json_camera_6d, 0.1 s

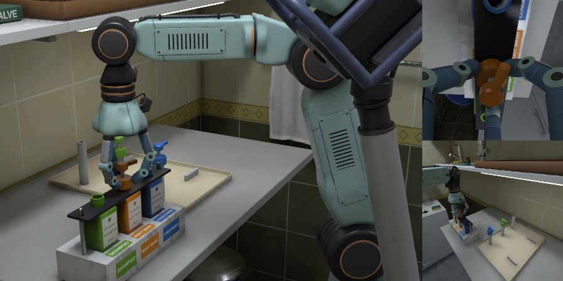R -161 67 1098, 1 95 33, 58 26 -77, 29, tips 0 -23 145, 19 10 145, -20 11 145. Base. Camera 1428, 0 -95 -32
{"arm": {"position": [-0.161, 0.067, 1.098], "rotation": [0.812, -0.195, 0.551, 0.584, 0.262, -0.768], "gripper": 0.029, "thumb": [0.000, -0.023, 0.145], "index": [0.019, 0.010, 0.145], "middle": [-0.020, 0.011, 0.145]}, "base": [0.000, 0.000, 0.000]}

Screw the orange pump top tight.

{"arm": {"position": [-0.161, 0.070, 1.098], "rotation": [0.811, -0.189, 0.553, 0.584, 0.266, -0.767], "gripper": 0.013, "thumb": [0.000, -0.018, 0.144], "index": [0.011, 0.007, 0.142], "middle": [-0.014, 0.008, 0.144]}, "base": [0.000, 0.000, 0.000]}
